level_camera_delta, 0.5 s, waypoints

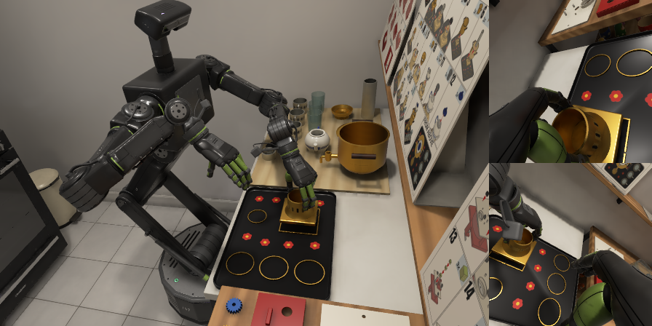R -111 568 773, 0 100 0, 91 0 -41, 96, tips 15 -12 123, 21 106 124, 4 106 125, -13 107 122, -28 104 102. L 83 729 843, -1 100 0, -51 0 86, 64, tips 15 -7 125, 24 -86 126, 6 -86 125, -10 -43 56, -22 -42 51. Base. Camera 827, -7 56 82, 99 12 0

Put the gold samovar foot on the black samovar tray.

R500500500500500500500 L499521501500502500485t502464493i499517498m500519496r500500500l500500500 B501499500
